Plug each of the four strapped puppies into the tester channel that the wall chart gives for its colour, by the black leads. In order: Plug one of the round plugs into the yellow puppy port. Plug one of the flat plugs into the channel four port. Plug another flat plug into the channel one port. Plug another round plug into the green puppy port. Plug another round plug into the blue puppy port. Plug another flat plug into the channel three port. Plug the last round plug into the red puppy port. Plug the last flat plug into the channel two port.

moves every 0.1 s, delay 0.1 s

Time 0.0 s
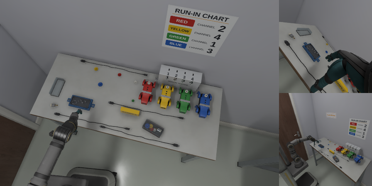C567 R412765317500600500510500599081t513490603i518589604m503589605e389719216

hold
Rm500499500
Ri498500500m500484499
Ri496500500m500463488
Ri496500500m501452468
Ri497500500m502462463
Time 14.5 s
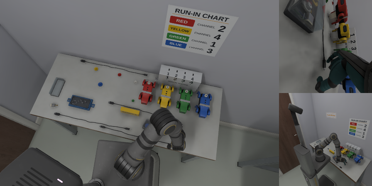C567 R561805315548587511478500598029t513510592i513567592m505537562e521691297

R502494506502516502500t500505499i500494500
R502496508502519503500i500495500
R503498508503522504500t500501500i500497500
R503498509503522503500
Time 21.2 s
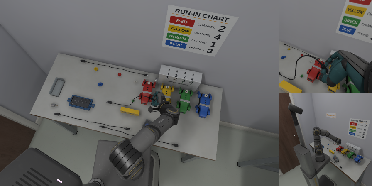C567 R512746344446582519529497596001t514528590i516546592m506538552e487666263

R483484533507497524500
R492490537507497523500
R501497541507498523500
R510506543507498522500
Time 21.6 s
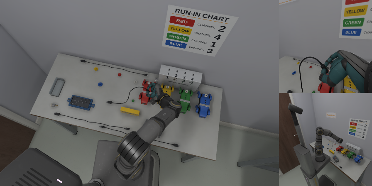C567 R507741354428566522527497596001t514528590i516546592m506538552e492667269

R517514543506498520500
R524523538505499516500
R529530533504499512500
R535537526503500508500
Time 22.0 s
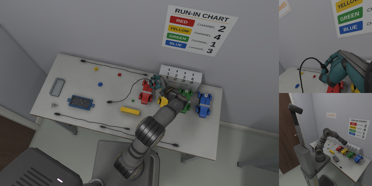C567 R514746368414546524525496597001t514528590i516546592m506538552e510677287

R539543521502500505500
R542547516
R542548513
R539546510
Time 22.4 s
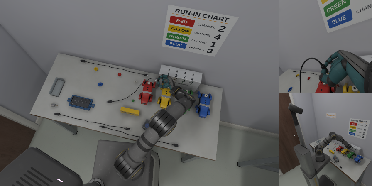C567 R525758374412541524524496597001t514528590i516546592m506538552e520688295

R536542508
R530535505
R524528503
R517520502
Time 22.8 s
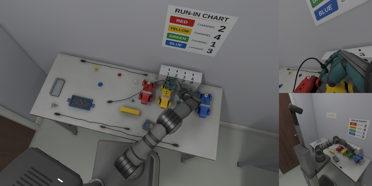C567 R536772376412541524524496597001t514528590i516546592m506538552e528703300

R512514501
R507508500t502511495i502489493
Rt501507497i501493495
hold
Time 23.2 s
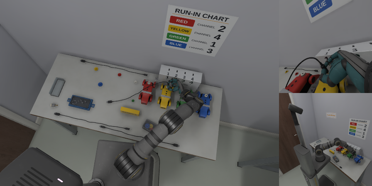C567 R540776376412541524525496597001t514528590i515546592m506538552e531710301

hold
hold
hold
hold
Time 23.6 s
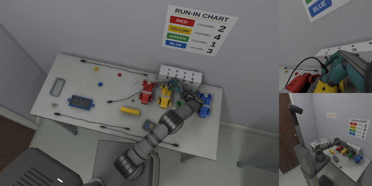C567 R540777376412541524525496597002t514528590i515547592m506538552e531710301

hold
hold
hold
hold
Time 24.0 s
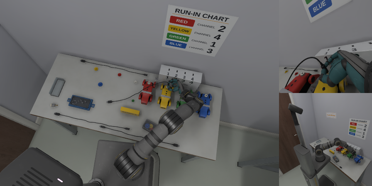C567 R540777376412541524525496597002t514528590i515547592m506538552e531710301

R500498500500505501500e503494494
R500496500501510503500
R500494499501516505500
R500493498502520506500
R500493498502523506500
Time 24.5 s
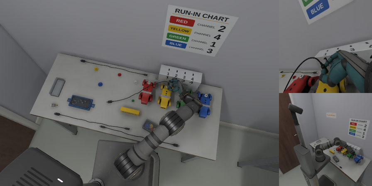C567 R541775377414538535536496593002t514528590i515547592m506538552e531705298

R500492498502524506500
R499492498502524506500
R499492499502523507500
R499495499502522506500
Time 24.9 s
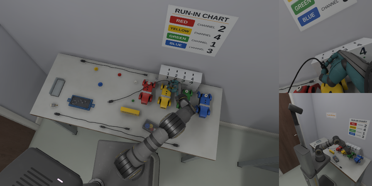C567 R541772377425531558560497580002t514528590i516547592m506538552e530698294

R499498499502519506500
R499505499501514504500
R499511500
R500515500
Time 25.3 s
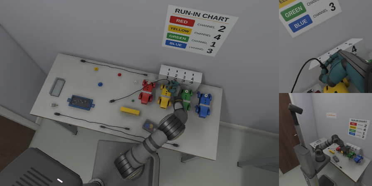C567 R541772377436526572574499567002t514528590i516547592m506538552e529696293

R500514500
R500509500
hold
hold
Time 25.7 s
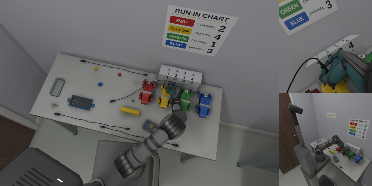C567 R541776377437525574576500565002t514528590i516547592m506538552e530699294

hold
R500501500
R500502500
R500504500
R500504500
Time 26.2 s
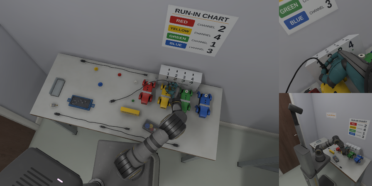C567 R541777377437525574576500565002t514528590i515547592m506538552e530699294

R500505500
R500505500
R500506500
R500505501
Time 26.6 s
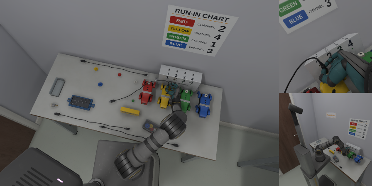C567 R541778377437525574576500565002t514528590i515547592m506538552e531700294

hold
R500502500t502508496i502491495
Rt502510496i502490495
Rt502511495i502488494
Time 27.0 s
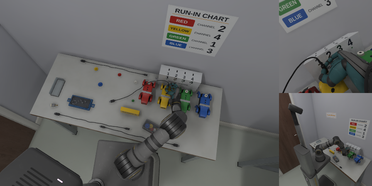C567 R541780377437525574576500565002t514528590i516547592m506538552e531701295

Rt500507497i499492496
Ri499493496
R500502501t501508497i501492495
R500503501t501510496i502490494
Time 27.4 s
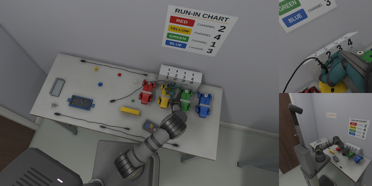C567 R541780377437525574576500565002t514528590i515547592m506538552e531701295

R499506501t502512495i503489493
R499508501t502513494i503488492
R499509501t501515492i502486490
R498510500t501516491i503485489
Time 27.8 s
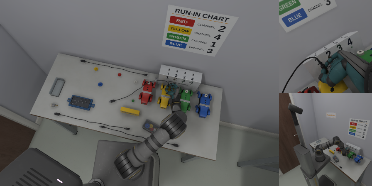C567 R541780377437525574576499565002t515528590i515547592m506538552e532702295

R498509499
R500507499t501515492
R500506499
hold
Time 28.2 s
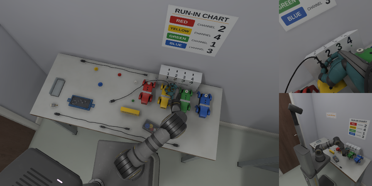C567 R541782377437525574576499565001t516528590i516547592m506538552e532704295

R499505500
R500503500
R500502500
hold
hold
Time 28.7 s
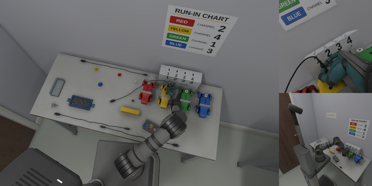C567 R541782377437525574576499565001t516528590i516547592m506538552e532704295

R500500500
R500499500t499512494i501488492
R499499500t500504499i500496498
R499500499t501499500i500501500
R498501499t501499500
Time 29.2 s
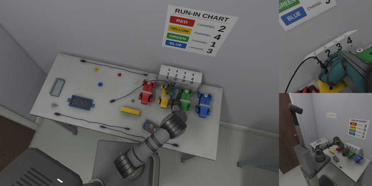C567 R541782377437525574576500565001t515528590i517547592m506538552e532703295

Rt501498500i500501500
Rt500497500i500502500
R499500499i500501499
R501498497t499493501i499509499m500499503
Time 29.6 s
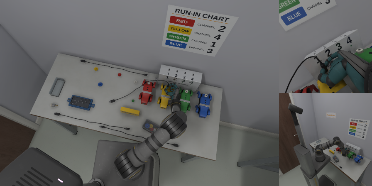C567 R541782377437525574576500565006t516526590i516550593m506538552e532703295

R505496493t499498500i499506499m500499505
R510492486t498493500i497510498m500498506
R514488479t498490500i498510499m500499506
R515482471t498488501i498512500m500500505
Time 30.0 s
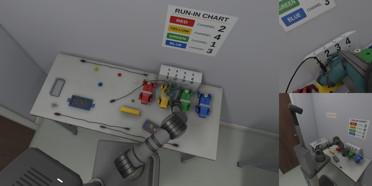C567 R542781375437525574576500565013t515522591i515557591m506536557e532702294

R513479466500499499500t499497500i500499501
R503477466499496497500t500505499m500501502
R489479471498493495500t500507499
R470484480497489492500
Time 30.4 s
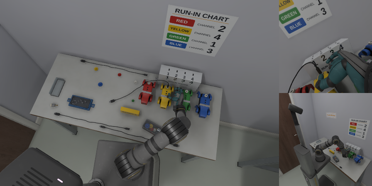C567 R546775365437526573576499565023t514514591i514562592m505536561e531695288

R453490490496486489500
R440494498495483487500
R433496502495481486500
R430497504494481486500
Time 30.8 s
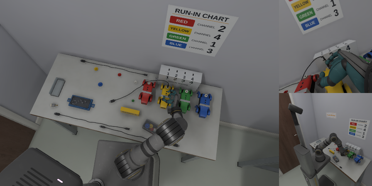C567 R530771360430538561564494577016t514519590i514560592m505537562e523686287

R430498505494481486500
R429498506494481486500
R429498507495480485500
R429498508495480485500
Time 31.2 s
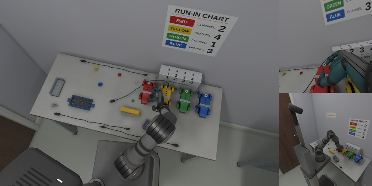C567 R506771361427554542544491589016t514519590i514560592m505537562e513679288

R430499508494480485500
R432504507494481485500
R436511505494481486500
R443522502495482486500
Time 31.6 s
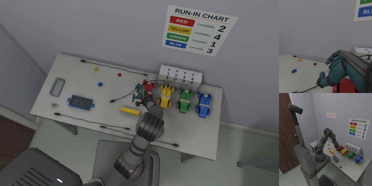C567 R486771363429566524524491597016t514519590i514560592m505537562e505676289

R449533500495482486500
R457544499495482486500
R464551499495483487500
R472551500496486489500
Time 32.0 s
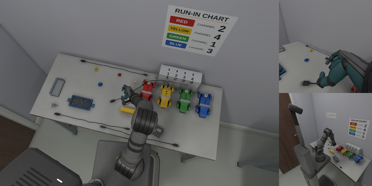C567 R469781363438578506503495600016t514519590i514560592m505537562e501679296

R479547501497490491500
R487537500498494494500
R494526500499497497500
R498515500
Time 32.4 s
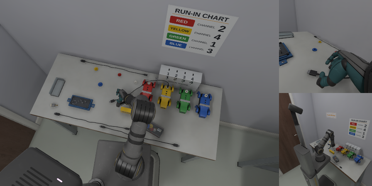C567 R460798363447585494488500599016t514519590i514560592m505537562e500690308

hold
hold
hold
hold
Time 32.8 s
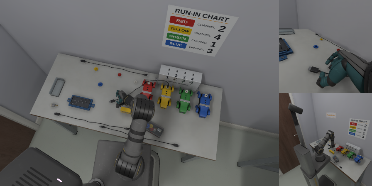C567 R460801363447585493488500599016t514519590i514560592m505537562e500691310

R496504500
R492508500
R486515500
R484518500
R485519500
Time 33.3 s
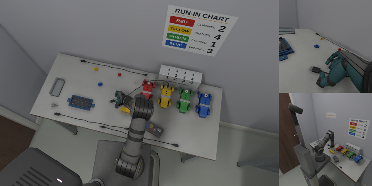C567 R457804363447585493488500599016t514519590i514560592m505537562e498694313

R488517500
R492513499
R496510500i500497500
R498506500t500502500i500495500
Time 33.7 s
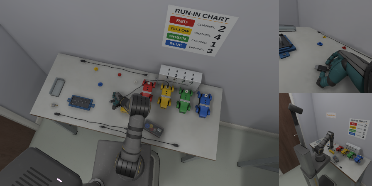C567 R453809363447585493488500599016t514519590i514560592m505537562e496699316

R500504500i500495500
Rt501504500i501495500
Ri500495500
R500502500t500504500i501495500
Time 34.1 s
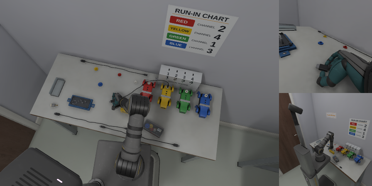C567 R453810363447585494488500599011t515521590i515554591m506537562e496699316

Ri500495500
Rt499503500i500496500
Rt499501499i500499499
Rt500506498i501495497m500500498
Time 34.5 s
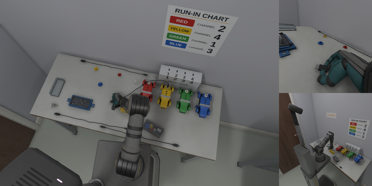C567 R453810363447585494488500599007t515524590i515550592m506537562e496699316

Rt500510496i502491495m500500497
R501500500t500511496i502490495
R501498500t500512495i502489494m500500497
R500494500i502488494m500500497
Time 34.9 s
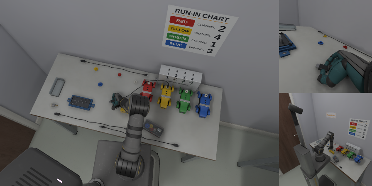C567 R453811363448585494488500599006t516525590i516550591m506537559e496699316

R500489500t500510496i502490495
R500481500t499506497i501493497m500500497
R501475500t500505498i501494498
R501472500m500500498
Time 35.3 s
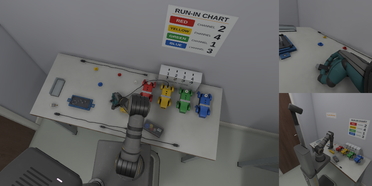C567 R453807363447585494488500599006t515525590i515550592m506537556e496695313

R501474500t500505498i501494497m500500498
R500481500
hold
hold
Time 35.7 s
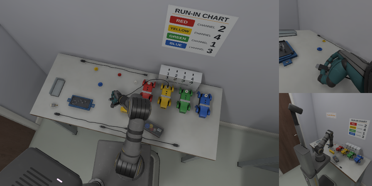C567 R453799363448585494488500599006t515525591i515550592m506537554e497690310

hold
hold
R504491501502502499500t500506497i501493496m500501499
R509481502505505498500
R515467504508509497500
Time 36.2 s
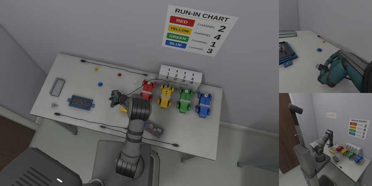C567 R453797363448585495489499599006t515525591i515550592m506537553e496688308

R519457505510512496500
R522450507512515495500
R523446507513517493500t500507497i502492496
R522446508512518492500t500509496i502491495
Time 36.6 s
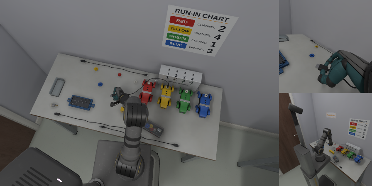C567 R458786365452587509500490599006t515525591i515550592m506538553e493680300

R521447509511519491500t500511495i502489494
R520450509509520491500t501512494i502488493
R521453509508521491500t501514493i503487492
R524460507506521490500t501515492i503486491
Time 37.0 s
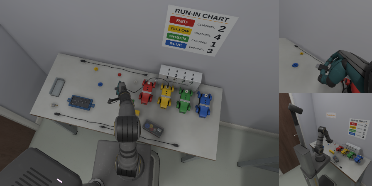C567 R467766369467589532522475594006t515525591i515549592m506538553e484669281

R529468507504521489500
R538480506501520488500
R547490505498520488500
R555499503496520487500
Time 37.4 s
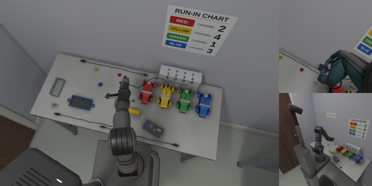C567 R478756371486590541539467586006t515525590i516549592m506538553e483668274

R560504502494519486500
R563506501492517485500
R564506500491515484500
R565504499489512484500
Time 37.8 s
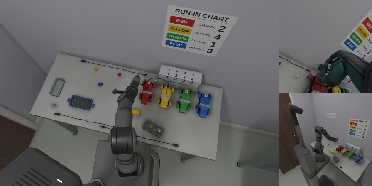C567 R495757371506593537550466580006t515525590i516549592m506538553e483668276

R566503498487510483500
R566501500486507483500
R566499502485505482500
R565496506485502482500
